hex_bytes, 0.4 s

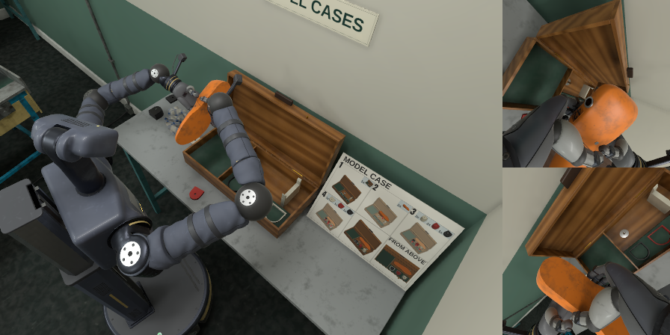R -145 785 839, -63 34 70, 54 84 8, 60, tips 17 11 125, 20 86 125, 3 86 125, -13 89 122, -28 88 109. L -166 795 863, 58 -26 -77, -53 -84 -12, 83, tips 16 0 124, 21 -99 125, 4 -96 125, -13 -96 121, -27 -92 108. Base. Camera 1122, 0 81 59, 100 0 0

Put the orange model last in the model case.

7F489361279D73F7598798008008008008008008008008008008008008008008007F07FC5B184C7E87F53508007F37FE7FB82F7F97FE81780080080E8007FA7EA7FE800800800
